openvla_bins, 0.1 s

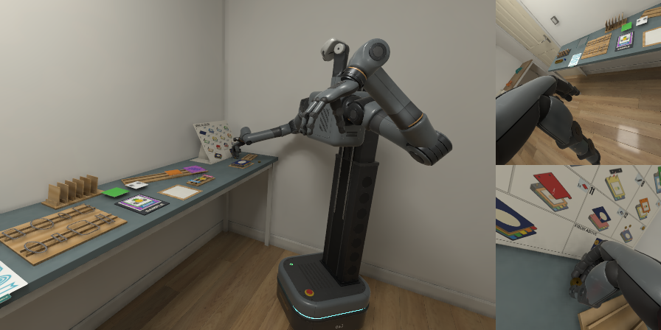R -90 -61 1858, -3 96 26, -53 -24 81, 11, tips 16 32 123, 25 60 124, 6 60 124, -13 40 63. L 212 -100 689, -3 96 27, 97 -4 25, 96, tips 17 13 122, 29 -106 123, 6 -107 125, -18 -107 121. Base. Camera 1257, 3 -96 -27

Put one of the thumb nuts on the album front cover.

128 127 128 128 128 128 0 128 126 130 128 129 129 128 129 129 128 128 127 128 128 128 128 128 128 255 128 128 128 128 128 128 128 128 128 128 128 128 128 128 128
